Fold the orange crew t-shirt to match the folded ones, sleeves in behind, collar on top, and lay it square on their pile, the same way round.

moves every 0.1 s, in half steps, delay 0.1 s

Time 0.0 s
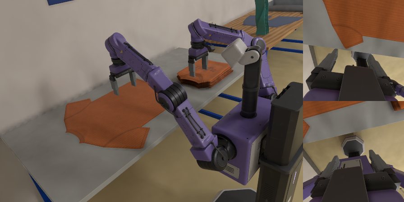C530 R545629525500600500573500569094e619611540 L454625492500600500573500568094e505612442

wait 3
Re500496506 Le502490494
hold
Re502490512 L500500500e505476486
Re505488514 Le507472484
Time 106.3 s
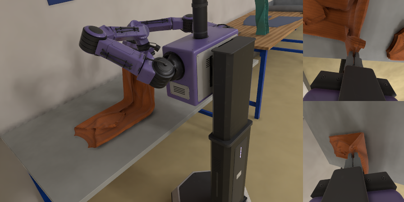C530 R444628586464587465563550560007e547586609 L480628549509599508572488568007e434559472

R450476454490500512500 L450476454506500494500e479530411
R446476450490500512500 L446476452508500494500e483536407
R444478448490500510500 L444478450508500492500e485544406
R446480448490500510500 L444480450508500492500e491544408
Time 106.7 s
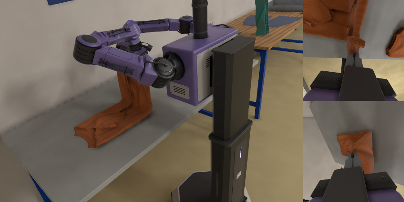C530 R437625579459583461560556557006e543586607 L472624542513598512572483567007e432562461

R448482452490500510500 L448484452506500492500e495544416
R452484458490500510500 L454484456506498494500e501542426
R461486465492500508500 L463486463504498494500
R471490471494500506500 L469490471504500496500
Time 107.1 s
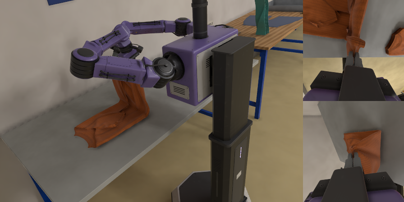C530 R427622571455578456556563554006e535587600 L463621533518597517570476567007e431572443

R481492481 L479494483
hold
hold
hold
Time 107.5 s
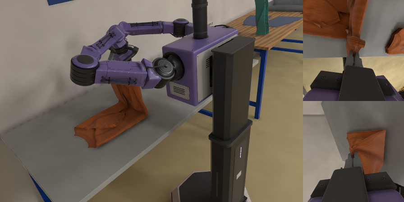C530 R425621568454577455556564553006e533587598 L460620531519597518570474566007e431574440

hold
hold
hold
hold
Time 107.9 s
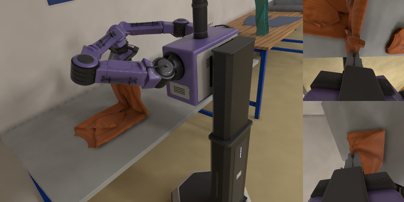C530 R425621568454577455555564553006e533587598 L460620531519597518570474566007e431574440

hold
hold
hold
hold
hold
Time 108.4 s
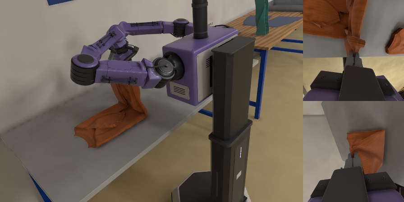C530 R425621568454577455555564553006e533587598 L460620531519597518570474566007e431574440

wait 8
R502500502500502500500 B500500501
L502500502 B500500502
R502498504 B500500504
R502498504 L502500502 B500500505
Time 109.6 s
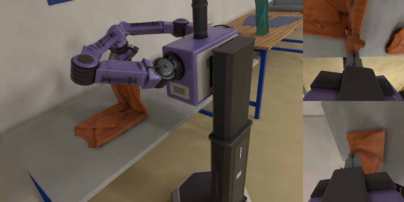C530 R425621568454577456556564553006e533587598 L460620531519597518570474567007e431574440

R502500506 L502500504500502500500 B500500506
R504500508500502500500 L502500506 B500500507
R506500512 L502498508 B500500508
R509500514500504502500 L504498510500504500500 B500500509
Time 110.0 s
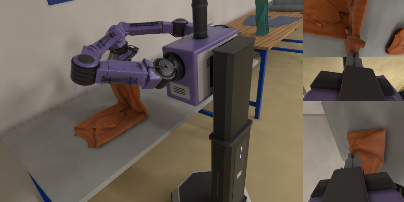C530 R424621567454577455555564553006e532587599 L460620530519597518569474567007e432573438

R511500516 L506500512 B500500510
R511500518500504500500 L507500514500504500500 B500500511
R513498520500504500500 L507500514500504500500 B500500512
R515500523500506500500 L507500516500506500500 B500500513
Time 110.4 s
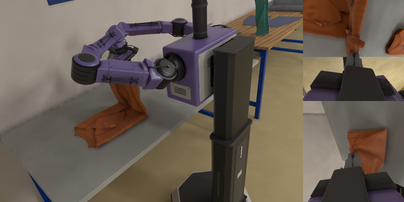C530 R423621566454577455554564554006e531587601 L460620529518597518569475568007e434571437

R515500525500506500500 L507500518500506500500 B500500514
R517500527500506500500e521506521 L509500520500506500500 B500500515
R517498529498506500500 L509500522500506500500 B500500516
R519500531500506500500 L509498524500506500500 B500500517
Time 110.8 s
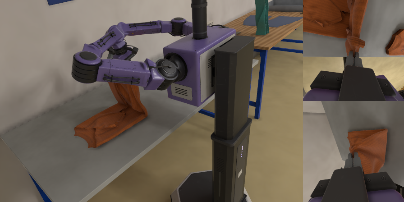C530 R423621564455577454554564554006e530587603 L459620528518597517568475569006e435570436

R519500535500508500500 L509498526500508500500 B500500517
R519500537500508500500 L511500526500508500500 B500500518
R521498539500508500500 L511500528502510500500 B500500519
R523500539500508500500 L513500528502508500500 B500500520
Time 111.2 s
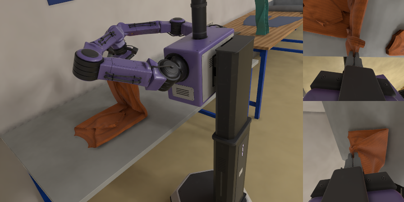C530 R422621564455576454554564555006e528587606 L459620528518597517568475569006e438567435

R524498541500508500500 L513500530502508500500 B500500521
R524500541500510500500e533502527 L513500530500510500500e491496536 B500500521
R526500543500510500500e531502527 L513500532500510500500 B500500522
R528500547500510500500e535500529 L513500534500510500500 B500500522
